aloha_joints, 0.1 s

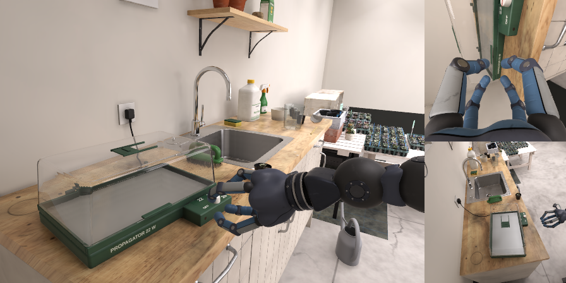R joints -15 -35 110 0 -11 -135, 295 82 119, 87 24 -44, -49 60 -63, 35, tips 0 -25 147, 25 0 147, 0 25 146, -25 0 146. Torso joints 610. Base. Camera -57 409 388, 73 -62 -29, -64 -77 3
[-0.268, -0.615, 1.926, -0.002, -0.191, -2.354, 0.23, 0.000, -0.025, 0.147, 0.025, 0.000, 0.147, 0.000, 0.025, 0.146, -0.025, 0.000, 0.146, 0.610, 0.000, 0.000, 0.000]

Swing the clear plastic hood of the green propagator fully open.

[-0.250, -0.618, 1.927, -0.014, -0.190, -2.360, 0.23, 0.000, -0.025, 0.146, 0.026, 0.000, 0.146, 0.000, 0.025, 0.147, -0.025, 0.000, 0.147, 0.610, 0.012, 0.040, -0.047]
